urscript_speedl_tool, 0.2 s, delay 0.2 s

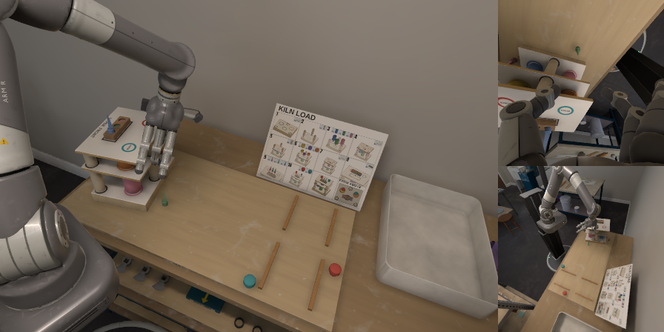R -225 619 733, -25 96 -7, 5 -6 -100, 75, tips 0 -50 176, 30 125 156, 0 48 178, -30 125 157. Base. Camera 1711, 5 67 74, 100 -8 0

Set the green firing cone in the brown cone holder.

speedl(in_tool([0.061, -0.018, 0.236, 0.00, 0.00, 0.00]), a=5)
rq_move(128)
set_thumb([0.000, 0.000, 0.000])
set_index([0.000, 0.000, 0.000])
set_middle([0.000, 0.000, 0.000])
set_ring([0.000, 0.000, 0.000])
set_base([0.000, 0.000, 0.00])
